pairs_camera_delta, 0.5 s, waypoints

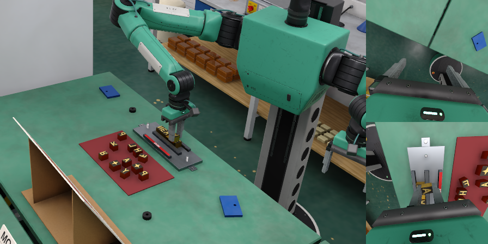R -26 48 1806, -9 85 52, -70 32 -64, 27. L 444 151 1412, -9 85 52, -78 -39 49, 110. Base. Camera 1055, 9 -85 -52

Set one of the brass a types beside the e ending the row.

R: position x=+25 y=+7 z=+7 rotation rx=-0.5 ry=+7.1 rz=+4.1 grip=-27 | L: position x=-1 y=-1 z=+0 rotation rx=-0.3 ry=-0.1 rz=+0.1 | base forward=+0 left=+0 turn_left=+0.0
